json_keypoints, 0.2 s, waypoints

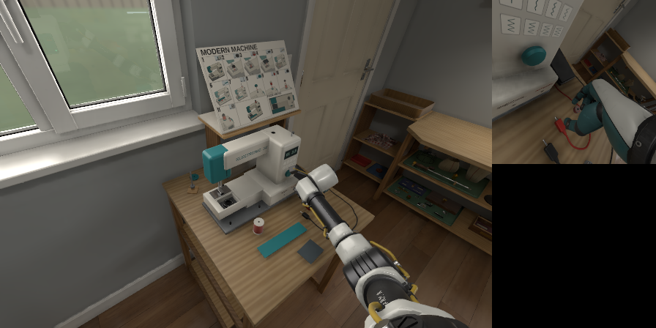R 480 -646 775, 6 -2 -100, 51 -86 5, 20, tips 15 22 124, 15 72 125, 6 43 74, -10 40 66, -21 39 59. Base. Head -33 34. Camera 100 -54 1415, 66 -45 -61, -54 -84 3
{"arm": {"points": [472.3, -643.4, 895.1, 469.5, -628.7, 774.3, 489.8, -663.1, 776.3], "thumb": [15.1, 22.5, 124.2], "index": [14.8, 71.5, 125.4], "middle": [6.2, 43.4, 74.2], "ring": [-9.8, 40.2, 65.8], "little": [-21.4, 39.0, 59.3]}, "base": [0.0, 0.0, 0.000], "head": [-0.574, 0.593]}

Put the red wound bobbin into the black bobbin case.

{"arm": {"points": [465.1, -690.1, 876.5, 458.4, -677.3, 755.7, 478.0, -711.9, 757.5], "thumb": [15.2, 21.8, 124.1], "index": [15.3, 71.1, 125.2], "middle": [6.3, 43.6, 74.0], "ring": [-10.6, 40.3, 65.9], "little": [-21.5, 39.1, 59.5]}, "head": [-0.572, 0.593]}
